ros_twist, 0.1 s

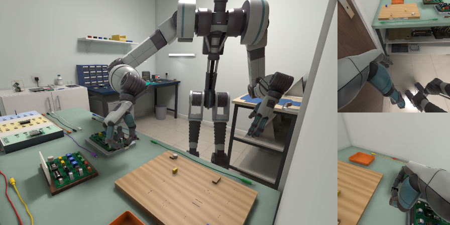R 603 -385 68, 21 27 -94, 80 -60 0, 4, tips 23 41 134, 27 74 135, 9 55 80. L 256 187 50, -40 -26 -88, -91 25 34, 119, tips 21 14 152, 30 -130 154, 6 -130 154. Base. Camera 1132 -182 376, -95 -8 -31, -9 100 2

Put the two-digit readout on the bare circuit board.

right_twist: {linear: {x: -0.155, y: -0.210, z: -0.003}, angular: {x: 0.00, y: 0.00, z: 0.00}}
right_gripper: {position: 0.000}
right_thumb: {thumb_x: 0.000, thumb_y: 0.000, thumb_z: 0.000}
right_index: {index_x: 0.000, index_y: 0.000, index_z: 0.000}
right_middle: {middle_x: 0.000, middle_y: 0.000, middle_z: 0.000}
left_twist: {linear: {x: 0.000, y: 0.000, z: 0.000}, angular: {x: 0.00, y: 0.00, z: 0.00}}
left_gripper: {position: 0.119}
left_thumb: {thumb_x: 0.000, thumb_y: 0.000, thumb_z: 0.000}
left_index: {index_x: 0.000, index_y: 0.000, index_z: 0.000}
left_middle: {middle_x: 0.000, middle_y: 0.000, middle_z: 0.000}
cmd_vel: {linear: {x: 0.000, y: 0.000}, angular: {z: 0.00}}
